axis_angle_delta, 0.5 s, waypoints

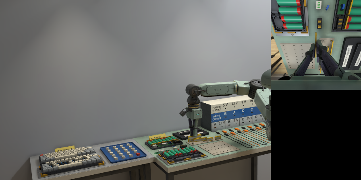R 678 96 878, 0 0 -100, 97 -25 0, 3. Camera -548 1328 1453, 81 -56 -18, -58 -82 -6

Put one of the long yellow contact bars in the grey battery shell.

position: -1.7 9.6 -1.0; rotation: 0.99 -0.15 0.03 0.4; gripper: 0.0
